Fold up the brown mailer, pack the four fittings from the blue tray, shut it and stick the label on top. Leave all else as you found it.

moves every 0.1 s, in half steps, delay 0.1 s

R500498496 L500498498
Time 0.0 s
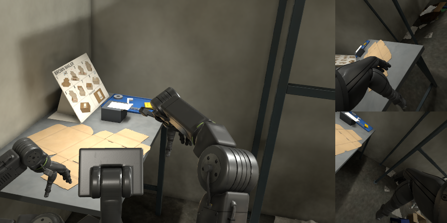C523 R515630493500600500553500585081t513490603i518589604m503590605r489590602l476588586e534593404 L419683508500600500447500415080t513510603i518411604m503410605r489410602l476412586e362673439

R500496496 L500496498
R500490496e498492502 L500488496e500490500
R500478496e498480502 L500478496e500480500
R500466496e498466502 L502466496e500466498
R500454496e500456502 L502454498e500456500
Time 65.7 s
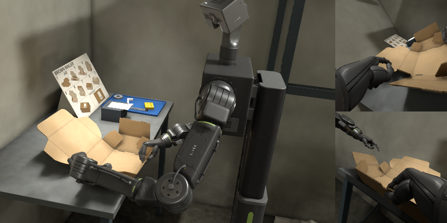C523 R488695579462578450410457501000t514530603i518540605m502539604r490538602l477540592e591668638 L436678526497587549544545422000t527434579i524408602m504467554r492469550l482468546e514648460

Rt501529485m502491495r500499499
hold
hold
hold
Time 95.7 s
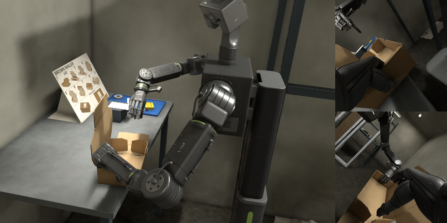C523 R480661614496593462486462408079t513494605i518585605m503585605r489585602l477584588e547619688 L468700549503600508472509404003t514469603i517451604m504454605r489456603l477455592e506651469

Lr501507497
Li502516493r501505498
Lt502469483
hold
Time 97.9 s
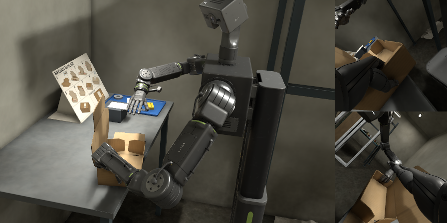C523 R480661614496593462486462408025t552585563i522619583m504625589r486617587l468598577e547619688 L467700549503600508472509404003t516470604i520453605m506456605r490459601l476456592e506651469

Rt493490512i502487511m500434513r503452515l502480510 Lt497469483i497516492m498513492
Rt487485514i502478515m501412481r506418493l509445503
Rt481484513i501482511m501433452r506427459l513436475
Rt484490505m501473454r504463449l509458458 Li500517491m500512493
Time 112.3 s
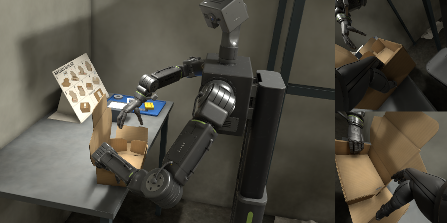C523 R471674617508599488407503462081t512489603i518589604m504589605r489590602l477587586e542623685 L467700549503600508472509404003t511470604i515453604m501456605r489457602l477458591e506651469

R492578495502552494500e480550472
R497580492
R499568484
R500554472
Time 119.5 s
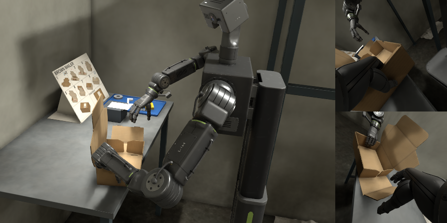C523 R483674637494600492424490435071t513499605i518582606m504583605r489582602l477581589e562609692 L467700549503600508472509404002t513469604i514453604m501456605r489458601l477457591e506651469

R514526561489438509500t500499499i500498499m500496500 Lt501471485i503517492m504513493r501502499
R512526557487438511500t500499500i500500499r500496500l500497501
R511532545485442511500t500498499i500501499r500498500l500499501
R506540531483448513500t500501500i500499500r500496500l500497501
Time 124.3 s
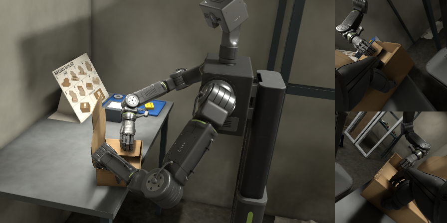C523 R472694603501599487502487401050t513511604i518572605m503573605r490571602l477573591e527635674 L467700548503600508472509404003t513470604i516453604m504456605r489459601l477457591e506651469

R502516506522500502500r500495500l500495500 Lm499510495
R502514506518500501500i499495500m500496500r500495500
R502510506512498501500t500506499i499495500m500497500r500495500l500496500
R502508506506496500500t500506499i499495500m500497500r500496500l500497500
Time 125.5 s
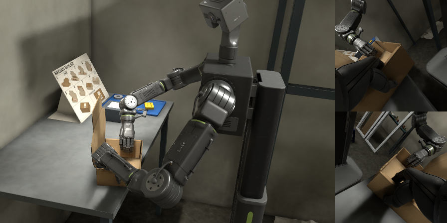C523 R472697607500600500509500400027t514523603i517562605m503562605r490562602l477561591e524634672 L467700549503600508472509404003t513470604i517453604m506456605r489459601l477457591e506651469

Rt500511497i500490498m500495499r500497499l500497500
Rt500512497i500490498m500495499l500497500 Lm501511494
Rt500513496i500488497m500495499l500497500
R502498500t500514496m500495499r500499500
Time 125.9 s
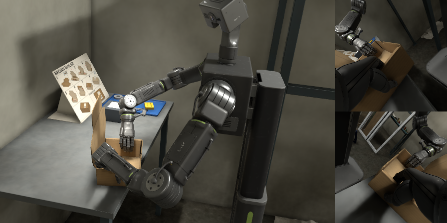C523 R472697608500600499511499401020t514527603i518560605m503559604r490559601l477558591e524633672 L467700549503600508472509404003t512470604i516452604m501456605r489459601l477457591e506651469

Rt501515495i500487497m500494499r500499500l500498500 Lt496470484i500518491m503511493
Rt501517494i500486497m500493498r500498500
Rt501518493i499485496l500498500
Rt501519493i499485496m501493498 Li499516492m498509495
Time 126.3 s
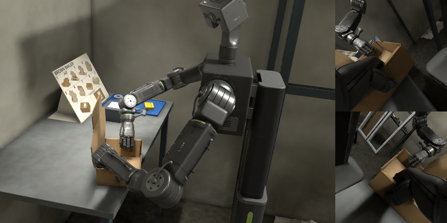C523 R472697608500600499511499401018t514527603i518559605m503558605r490558601l476556592e524633672 L467700549503600508472509404003t514470604i518453605m507456605r489460601l477457591e506651469

Rt501520492r500498500
Rt501522491i500484495m500492498
R502494500t501524490i500483495r500498500l500499500 Li503519490m500511494
R502490500
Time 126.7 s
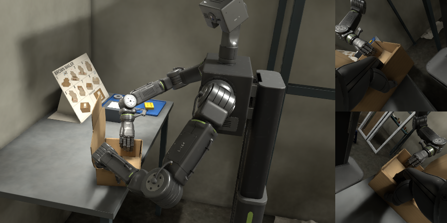C523 R472697608500600499511499401018t514527604i518558605m503557605r490556601l476555592e524633672 L467700549503600508472509404003t512470604i514453604m504455605r489459601l477457591e506651469

Rt502526488i499482494m501491497r500497500l501498500
Rt502527487i499480493m501490496 Li500517491m497511494
hold
Rt502528486i499479493m500489496r500496499 Li499516492
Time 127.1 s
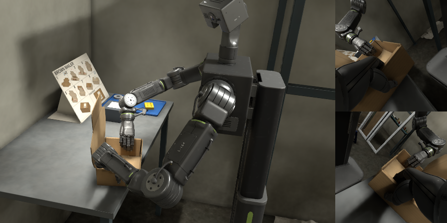C523 R472696608500600499511499401017t514528604i518558605m504557605r489555602l477553592e524633673 L467700549503600508472509404003t512470604i518452604m503456605r489459601l477457591e506651469

Rt502529485
Li496514494
Li493511495
Li495513494
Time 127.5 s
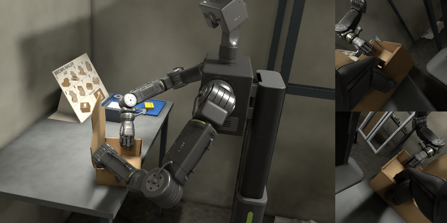C523 R472696608500600499512499401016t514528603i517558605m503557605r489555602l477553591e524633673 L467700549503600508473509404004t512470604i520451605m501457605r489459601l477457591e506651469

Lt498470484i498518491m503511494
hold
R502496498t503529485r501496499 Li497517492
R502492498 Li496515493m500509495
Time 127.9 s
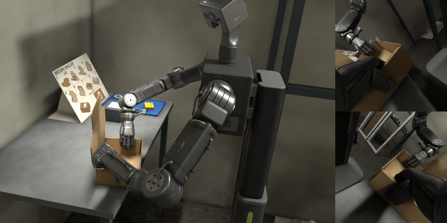C523 R472696608500600499511499401013t513530603i517555605m503555604r489553601l477553591e524633673 L467700549503600508472509404004t512471604i521452605m505456605r489460601l477457591e506651469

R502490498
Lt496468483i493513494m499507496
Li495515493
Li497516493
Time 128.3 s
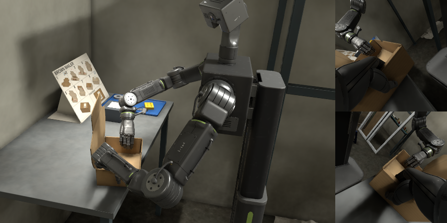C523 R472695608500600500511500401008t513531602i517553604m503552604r490551601l477553591e524632673 L467700548503600508472509404004t512471604i518452604m505456605r490460601l477457591e506651469

Rt503527486i500483494m501493498r500498500 Lt498469484i500517492m499509496
Ri500484494l500498500 Li501517491
Rm500494498
Rm500493497r500498500l500497500 Lt499468483i499515492m500509495
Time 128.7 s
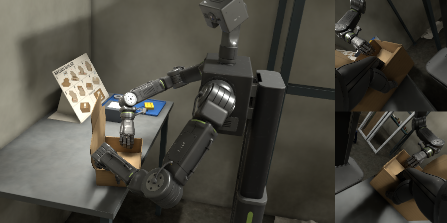C523 R472694608500600500511500401004t513534602i517550604m504550604r490550601l477552592e524632673 L467700548503600508472509404004t512471604i519453604m504457605r490460601l477457591e506651469

hold
Re504516494
Re513534489 Li500516492
Rt503526486r500497499e522554480
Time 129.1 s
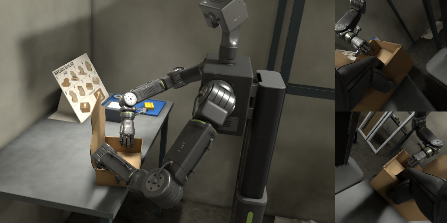C523 R472694608500600500511500401004t513533602i517550604m504549603r490549601l477549591e524633673 L467700548503600508472508404003t511471604i515453604m503457605r490460601l477457591e506651469

Re526564474
Re529570466 Li496513494
Re529570460
Re525564458
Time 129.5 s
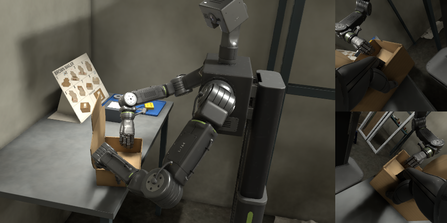C523 R472694608500600499511499401004t513533602i517550604m504549603r490548601l477549591e528642670 L467700548503600508473508404004t512472604i518453604m503457605r490460601l477457591e506651469

R502500498 Li500516492
hold
hold
Li498515493
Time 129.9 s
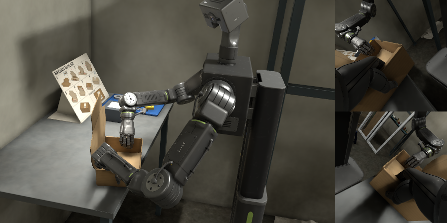C523 R472694608500600499511499401004t513533602i517550604m504549603r490548601l477549591e532649665 L467700548503600508472509404004t512472604i520453604m503457605r490460601l477457591e506651469

hold
Lt498467483i495513494m501507496
Rt503525487r500497499
hold
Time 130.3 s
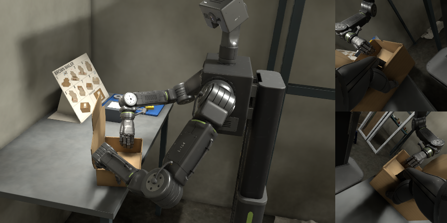C523 R472694608500600500511500401004t513533602i517550604m504549603r490548601l477549591e532650665 L467700548503600508473508404004t514472604i520453604m503458604r490461600l477457591e506651469

R498500498500502502500 L496498504i499516492
R488502499500506502500 L477498506i500517491m501509495
R478506500500510500500e486496495 L457498511500498500500
R470506502500512500500e480492495 L445498512
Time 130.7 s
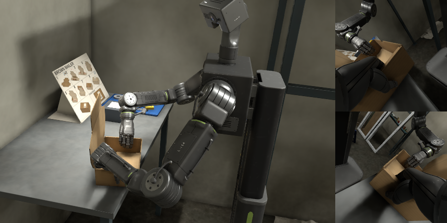C523 R471695608500600500510500400004t513533603i517550604m504549603r489548601l477549591e532650665 L466700549503600508472508404003t512471604i517453604m502457605r490460601l477457591e506651469

R468508502500514500500e476490496 L439498514i499516492
R468508502500514500500e478490496 L439498512502498502500
R468506500500514500500e478490496 L439498512
R468506500500514502500e478490494 L441498512e457486535
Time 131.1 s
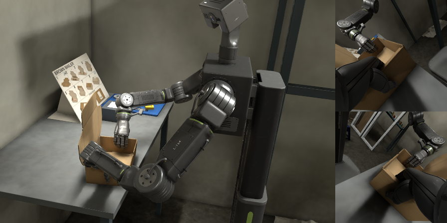C523 R465696609501600500502500400004t513533603i517549604m504549603r490548601l477549591e529648664 L456700550503600508473509404003t511471604i515454604m502457605r489459601l477457591e500651475

R468506500500514502500t504526487i500487494m500493496r501497499e478492492 L439498514500498500500e453478537
R466508500500514502500e481496489 L439498514
R470506500500512500500 L445498512
L465498507
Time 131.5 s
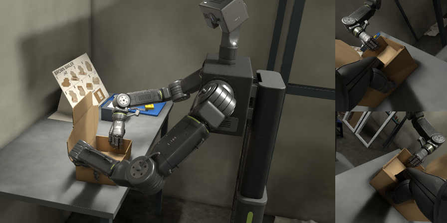C523 R460697610500600500494500400004t514532603i518549604m503548603r490547601l477549591e526647664 L445700552503600508474509404003t510472604i515455603m502456605r489457602l477456591e494649481

L484498505502498502500
Lt503467483r502507497l499500500
hold
hold
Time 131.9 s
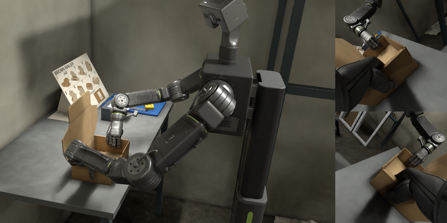C523 R458698610500600500492500400004t514533603i518549604m503548603r490547601l477549591e524647663 L442700552502600508474509404003t510472604i515455603m502456605r489457602l477456591e491648484

Li501513494r501507497l500501500 B502500500
B510498498
R500502498i499487495r500496498 B522496496
Li503514493l499502500 B534493495
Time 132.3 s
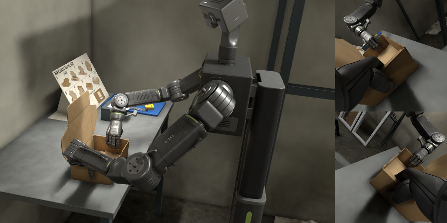C523 R457697611500600500491500400004t514533603i518549604m503548603r490547601l477549591e523647663 L441699553502600508474509404003t510472604i514455603m502456605r489456602l476456592e490648484

B543491494
B548489492
B549490492
B545491492
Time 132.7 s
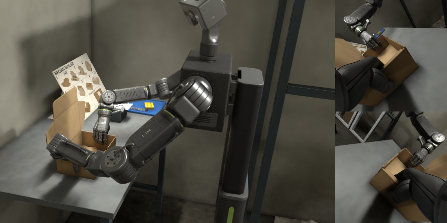C523 R440698620500600500489500401004t514533603i519549604m503548603r490547601l477549591e510647670 L423700563503600508472509404003t510472604i514455603m502456605r489457602l475457592e473648492

B538492494
B527494495
Lt504467483r502507496l500500499 B514497498
B504494499
